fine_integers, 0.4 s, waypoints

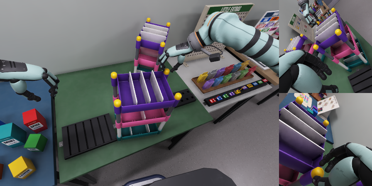R 500 -56 1101, 1 4 -100, 35 94 4, 20, tips 15 25 103, 20 59 105, 3 56 102. L 402 338 1139, 0 0 -100, -42 91 0, 21, tips 13 -22 104, 18 -56 105, 3 -56 105. Base. Camera 154 175 1437, 58 -22 -79, -22 -97 11
49956,-5622,110148,-5506,-30911,-689,2038,1530,2471,10342,2042,5888,10471,336,5650,10209,40165,33773,113911,-6755,30648,28,2121,1250,-2235,10432,1817,-5600,10524,308,-5631,10476,0,0,0

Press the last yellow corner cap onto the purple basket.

50990,-10514,112933,-6994,-30593,-460,6009,1316,315,10460,1807,7660,10551,333,7658,10494,40135,33785,113836,-6751,30650,27,2104,1230,-2215,10433,1815,-5620,10528,310,-5650,10483,83,-25,0
